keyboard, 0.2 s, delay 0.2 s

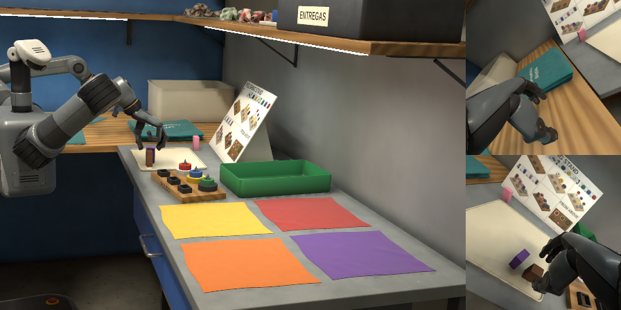R -262 472 1979, 0 100 0, 97 0 26, 44, tips 16 17 124, 26 77 125, 6 77 124, -13 40 67. L -502 446 2390, 1 100 1, -87 1 -49, 65, tips 17 -6 124, 27 -87 124, 6 -88 124, -13 -40 67. Base. Camera 549, 1 24 97, 100 -5 0

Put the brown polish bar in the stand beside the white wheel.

R> f7 q1 L> x1
